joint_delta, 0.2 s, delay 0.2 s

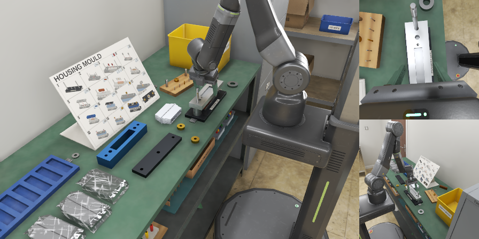R joints -13 37 125 -42 30 -38, 389 -48 79, 0 -34 -94, -100 0 0, 72. Torso joints 520. Base. Camera -60 1014 761, 39 -71 -59, -88 -47 -2

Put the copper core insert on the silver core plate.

R522479396613587334463 B500500500
